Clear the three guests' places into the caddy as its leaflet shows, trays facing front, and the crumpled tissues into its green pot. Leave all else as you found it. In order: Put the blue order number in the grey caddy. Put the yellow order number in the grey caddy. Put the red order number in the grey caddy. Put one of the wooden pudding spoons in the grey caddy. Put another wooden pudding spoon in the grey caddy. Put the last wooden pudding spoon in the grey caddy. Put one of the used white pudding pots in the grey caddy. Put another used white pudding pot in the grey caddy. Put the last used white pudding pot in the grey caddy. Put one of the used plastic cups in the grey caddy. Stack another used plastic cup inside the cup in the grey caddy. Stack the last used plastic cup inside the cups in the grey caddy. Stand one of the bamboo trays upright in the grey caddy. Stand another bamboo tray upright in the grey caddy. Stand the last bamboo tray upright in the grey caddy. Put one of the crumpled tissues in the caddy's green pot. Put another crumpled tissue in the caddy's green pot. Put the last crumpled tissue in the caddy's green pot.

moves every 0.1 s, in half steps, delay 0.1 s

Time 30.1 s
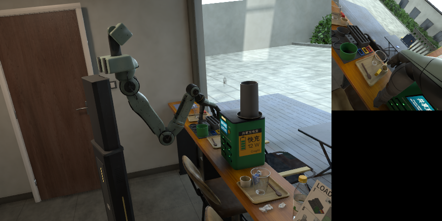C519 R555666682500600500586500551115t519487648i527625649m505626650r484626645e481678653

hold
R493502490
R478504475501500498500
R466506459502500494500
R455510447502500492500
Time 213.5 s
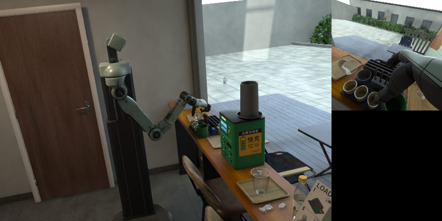C519 R551680761501589545595486527106t519493649i531618650m509618650r486548580e461691705

B485500500
B475500500
B466500500
B458500500
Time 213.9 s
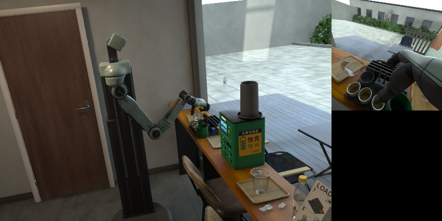C519 R549680774501589545595486527106t519493649i531618650m509618650r486548580e459691715

B452500500
R500500500 B447500500
B443500500
B442500500
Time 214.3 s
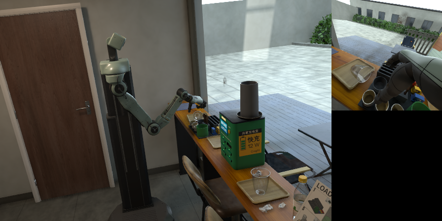C519 R546680794501589545595486527106t519493649i531618650m509618650r486548580e455691738

B443500500
B446500501
B450500501
B457500500
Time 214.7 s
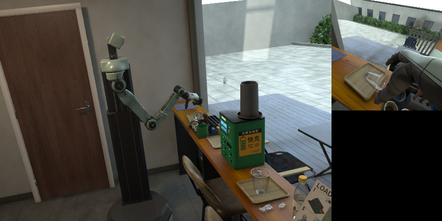C519 R541680821501589545595486527106t519493649i531618650m509618650r486548580e451691762

B464500500
B472500500
B482500500
hold
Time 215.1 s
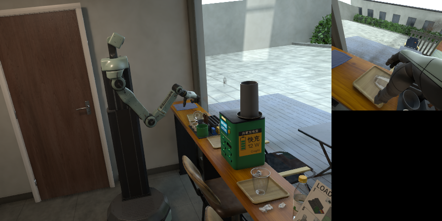C519 R539680832501590545595486527106t519493649i531618650m509618650r486548580e449691774

hold
hold
hold
hold
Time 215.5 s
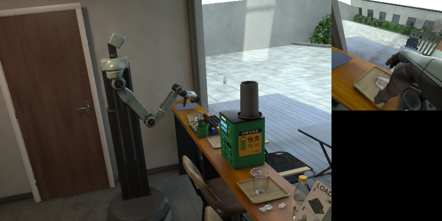C519 R539680831501589545595486527106t519493649i531618650m509618650r486548580e449691774

R505508492504504502500
R512514477510508505500
R520520466513512507500
R524524462515516510500
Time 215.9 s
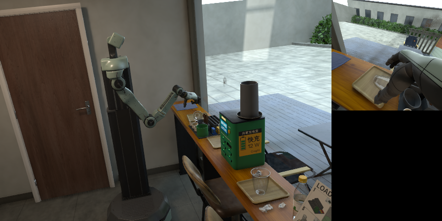C519 R542684826500586552597488519106t519493649i531618650m509618650r486548580e447692772

R526530458519518510500
R527534454521520512500
R529534449521522512500
R529532449519520512500
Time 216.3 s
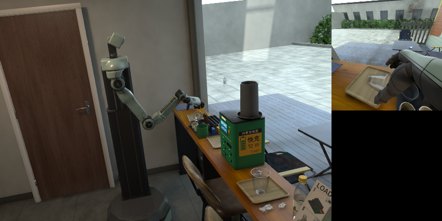C519 R549690816502577564600496502106t519493649i531618650m509618650r486548580e445694766

R523542474515516510500
R516550504512512505500
R508544521
R502532524
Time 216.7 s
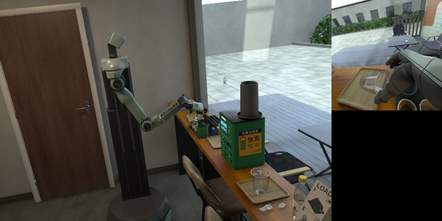C519 R552700817503572569600500496106t519493649i531618650m509618650r486548580e442696765

R498518516500502500500
R500506504
hold
hold
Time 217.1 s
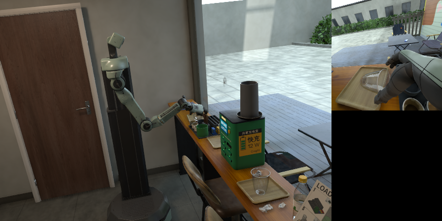C519 R552701818503572570600500495106t519493649i531618650m509618650r486548580e441696765

R499512510
R498524520
R500528524
R502526520
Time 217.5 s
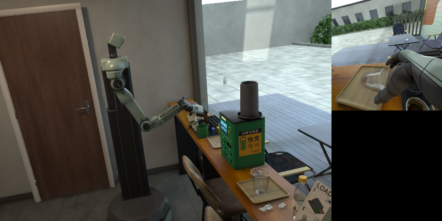C519 R552705821503572569600500495106t519493649i531618650m509618650r486548580e440696766

R500522516
R499516514
R499508508
hold
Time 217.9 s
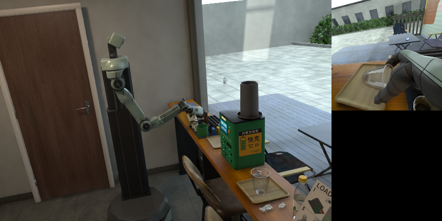C519 R552709824503572569600500495106t519493649i531618650m509618650r486548580e439697767

hold
Rt500501500i500498500m500498500
Rt500504500i500495500m500495500
Ri500495500
Rt500504500i500495500m500495500
Rt500503500i500495500m500495500
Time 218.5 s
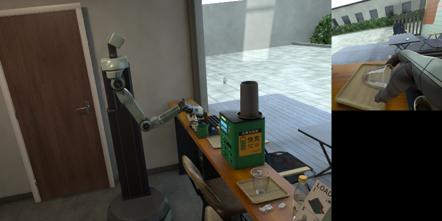C519 R552709824504572569600500495096t520498649i531613650m508613650r486548580e439697767

Rt500503500i500495500m500495500
Rt500503500i500495500m500495500
Rt500503500i500495500m500495500
Rt500503500i500495500m500495500
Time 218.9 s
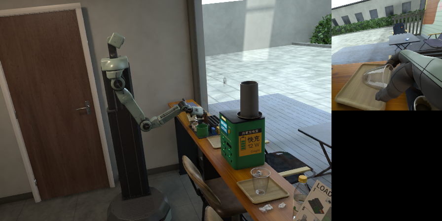C519 R552709824503572569600500495084t520502649i531605650m508606650r486548580e439697767

Rt500503500i500495500m500495500
Rt500503500i500495500m500495500
Ri500495500m500495500
Rt500499500i499500500m499500500
Rt500503500i500499500m500499500r500500499
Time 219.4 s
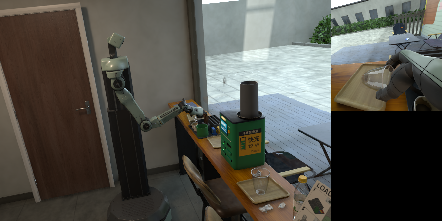C519 R552709824503572569600500495079t520503649i531600650m508601650r486548580e439697767

Rt500508500i500498500m500498499r500500497
Rt500511500i500496500m500495499r500500496
Ri500495500r500500496
Rt500510500i499493499m500493499r500500497
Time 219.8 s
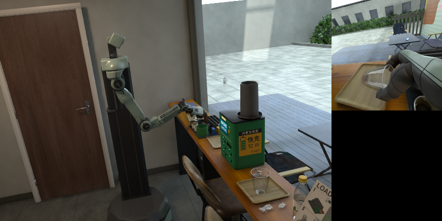C519 R552709824503572569600500495076t520506649i531600650m508602649r486548576e439697767

Rr500500497
Rr500501497
Rt501510500i500495500m500495500r500501497
R498498498r500501497
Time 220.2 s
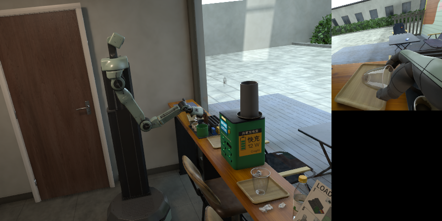C519 R552709824503572569600500495074t520506649i531599650m508600649r486549572e439697767

R499488490t501508500i500496500m500496500r500501497
R500476480r500501497
R499464472t500507500
R497458466498498500500m500497500r500501498
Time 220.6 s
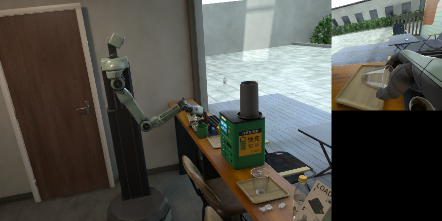C519 R552703819504572569600500495074t520506649i531598650m508600650r486550568e440696766

R498452462492496497500t500506500i500497500r500501499
R500448462486492495500r500501500
R503456470479488494500
R506468481473486493500
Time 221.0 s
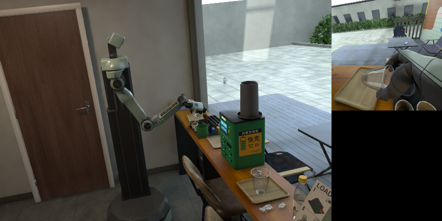C519 R552694812503579562600496500075t520506648i531599650m508600650r486552568e445694765

R507474489469484491500
R507478493465482488500r500500501
R505478492463480488500
R505478490463480488500
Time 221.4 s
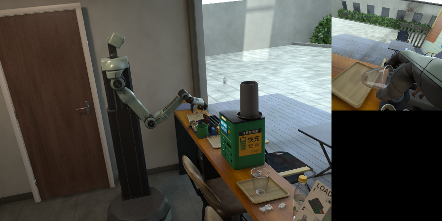C519 R553690809503592540598490516075t520505648i531599650m508600650r486552569e452690767

R505476490463482488500
R505478490463482488500
R505478492465480486500
R503480492465480488500
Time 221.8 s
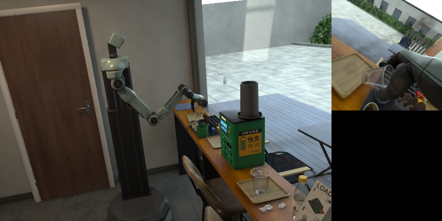C519 R555685805510599511592487536075t520505648i531599650m508600650r486552569e457686770

R503480490463482488500
R503480490463482488500
R503480492465482488500
R503482492467484489500
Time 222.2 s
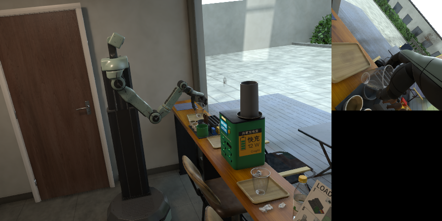C519 R556681802518598488586490550075t520505648i531599650m508600650r486552569e460684775

R503486492469484489500
R503486492471486491500
R503490492475488491500
R503498492479488492500
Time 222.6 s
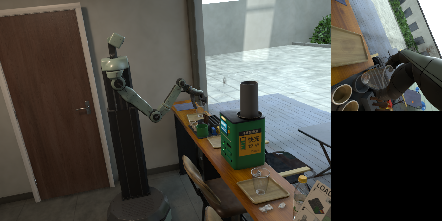C519 R557678799529590468579497561075t520505648i531599650m508600650r486552569e460683778

R501514494482490494500
R498526498486494495500
R498532500492498497500
R500530500t501506500r500499500
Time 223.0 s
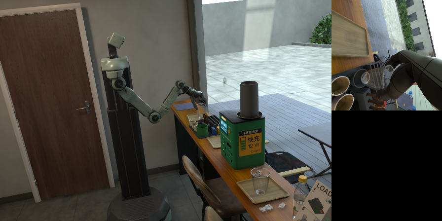C519 R557683799532586462576500565075t520505648i531599650m508600650r486552569e456686778

R500518500
hold
hold
R498502500498500498500
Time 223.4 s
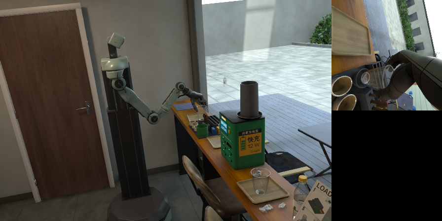C519 R557685799532587462576500565075t520505648i531599650m508600650r486551569e455687777

R498504502496500496500
R498504504
R498502504498498498500
R498506502
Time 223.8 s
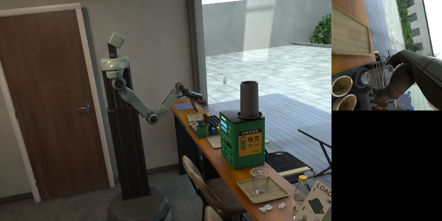C519 R557685799535585460576499565075t520505648i531599650m508600650r486551569e453688778

R498512500
R500526500
R500538500
R500544500
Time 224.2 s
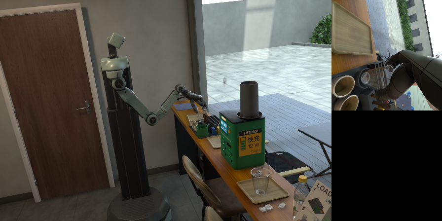C519 R557692799535585460576500565075t520505648i531599650m508600650r486551569e451689777

R500542500
R498524500
R498506500500500498500
hold
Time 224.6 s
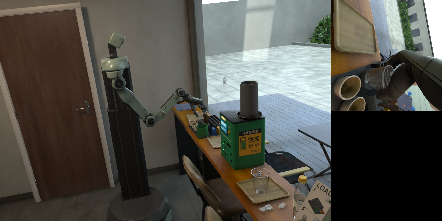C519 R557697799535585460576499565075t520505648i531599650m508600650r486551569e448691776

R500500500
Rt500505500i500498500m500498499
Rt500502500i500499500m500499500
Rt500499500i500501500m500501500
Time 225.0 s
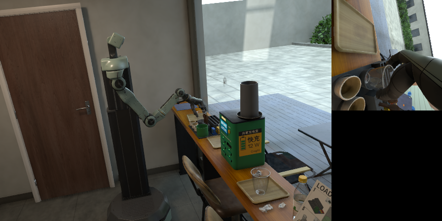C519 R557697799535585460576499565075t520505648i531599650m508600650r486551569e448691776

hold
Rt500499500i500501500m500501500
Rt500499500i500501500m500501500
Rt500497500i500503500m500503500
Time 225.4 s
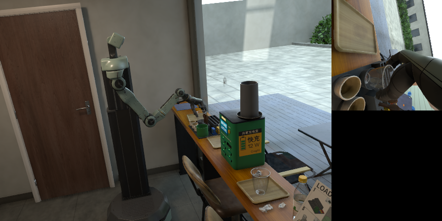C519 R557697799535585460576499565079t520503648i531600650m508602650r486551569e448691776

Rt500494500i500508500m500508500r500499503
Rt500493500i500512500m500511500r500499506
Rt499493500i500512500m500511500r500499507
Rt499497500r500499506
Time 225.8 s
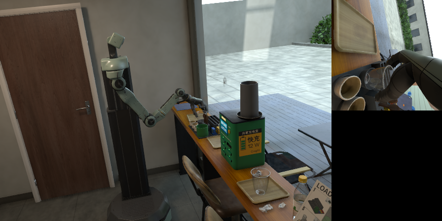C519 R557697799535585460576499565101t520494648i531614650m508614650r486549575e448691776

Rt499501500r500499505
hold
hold
hold
R500478500i500501500m500501500
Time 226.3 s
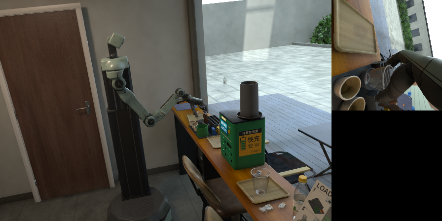C519 R557697799535585460576499565100t519496648i531615650m508616650r486548579e448691776

R500456498
R506442484502504502500t500497500i500503500m500503500
R513440467506508505500
R526460436512510505500
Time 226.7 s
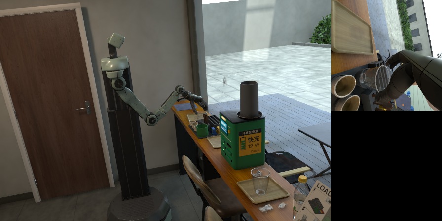C519 R558685796533586461578499563105t519494648i531618650m508618650r486548579e454687776

R537482407515514508500
R543490390519518510500
R544490386519520510500
R544492386519520510500
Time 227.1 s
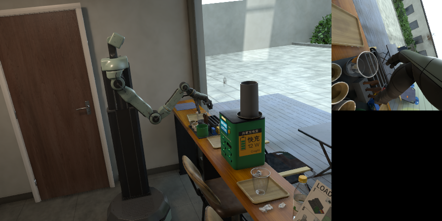C519 R566682776524592468584497554106t519493648i531619650m508618650r486548579e464682765

R544490386519520508500
R544490384519522508500
R544490384519520508500
R546490384519520508500
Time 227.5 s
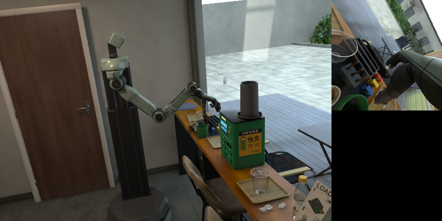C519 R575681751512597480592497539106t519493648i531619650m508618650r486548579e473673751

R544490386519520508500
R541490394517518508500
R536492403516518506500
R530504417514516505500
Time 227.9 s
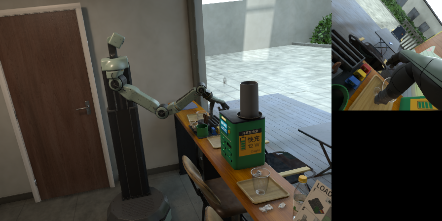C519 R585679724502600495597499523106t519493648i531619650m508618650r486548579e481659737

R525518434510512503500
R516530461504506500500
R508536485502502498500
R502524498
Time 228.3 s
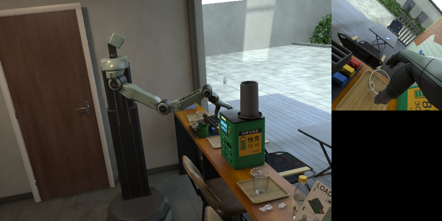C519 R589684715499600500598501518106t519493648i531619650m508618650r486548579e483653731

R500508502
R502500502498500500500
hold
hold
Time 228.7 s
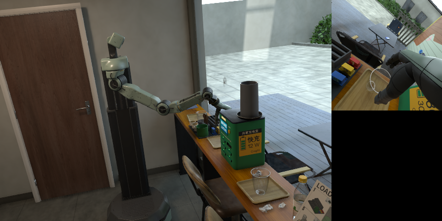C519 R589686715500600500598500518106t519493648i531619650m508618650r486548579e483654731

R500512502
R498524502
R498528500
R500526500
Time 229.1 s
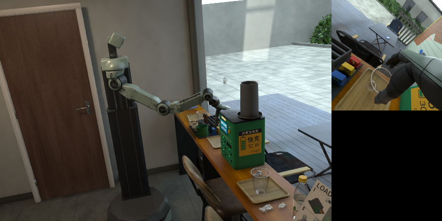C519 R589690715500600500598500518106t519493648i531619650m508618650r486548579e482655731

R500522500
R498518500
hold
R500502500
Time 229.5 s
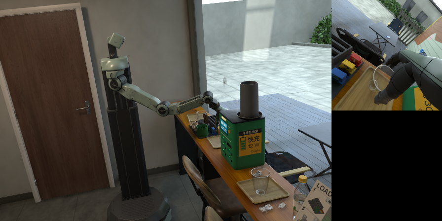C519 R589694715499600500598501518106t519493648i531619650m508618650r486548579e481656732

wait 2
Rt500504500i500498500m500498500
Rt500507500i500494500m500495500
hold
Rt500506500i500495500m500495500
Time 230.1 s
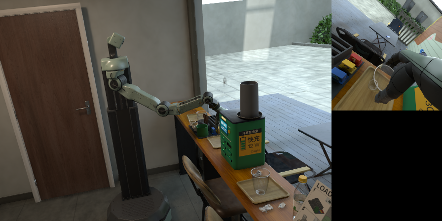C519 R589694715500600500598500518095t519500648i531613650m508614650r486548579e481656732

Rt500507500i500495500m500495500
Rt500507500i500494500m500495500
Rt500506500i500495500m500495500
Rt500506500i500494500m500495500
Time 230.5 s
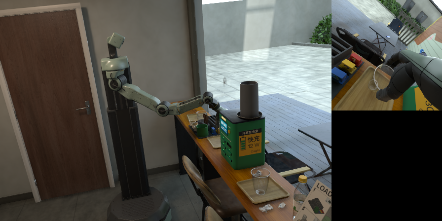C519 R589694715500600500598500518083t519506648i531608650m508609650r486548579e481656732

Rt500501500i500499500m500495500
Rt500503501i499498501m500499500
Rt500508501i499497501m500499500r500500498
Rt501512500i499495500m500497499r500500496
